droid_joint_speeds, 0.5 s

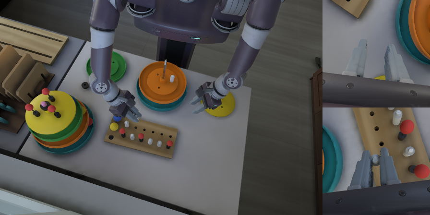R joints 7 38 38 72 56 44 50, 519 -119 98, 12 56 -82, 97 -22 -1, 17. L joints 2 26 30 105 65 27 47, 437 114 122, 14 -40 -91, -94 -33 0, 32. Torso joints 700. Base. Camera 837 -24 887, -44 0 -90, -16 98 8

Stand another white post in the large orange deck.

[-0.01, -0.87, 0.48, 0.79, 0.40, -0.19, -0.52, 0.90, 0.00, 0.01, 0.00, 0.00, 0.00, 0.00, 0.00, 0.65, 0.000, 0.000, 0.000, 0.000]
